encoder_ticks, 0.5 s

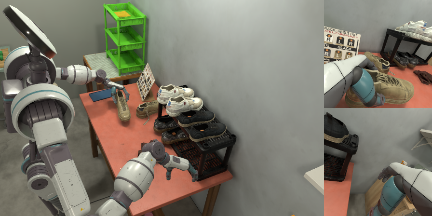R joints 9 58 -11 124 15 -79 65, 568 -443 248, 15 -8 -99, 85 -50 17, 108, tips 22 -7 153, 30 122 154, 6 122 154. L joints 15 58 -19 77 120 -47 -22, 590 471 112, -6 -71 -70, -100 8 0, 60, tips 19 -15 153, 30 -95 155, 6 -97 154. Torso joints 561. Base. Camera -20 -1189 1399, 40 69 -61, 88 -46 7
2152,2704,1920,3461,2223,1149,2793,108,22,-7,153,30,122,154,6,122,154,2213,2713,1832,2929,3410,1512,1794,60,19,-15,153,30,-95,155,6,-97,154,561,0,0,2048

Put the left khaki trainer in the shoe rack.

2151,2703,1918,3460,2222,1149,2793,108,22,-7,153,30,123,154,6,123,154,2212,2831,1688,3182,3173,1842,2257,37,26,-56,144,29,-67,148,6,-79,150,562,0,0,2048
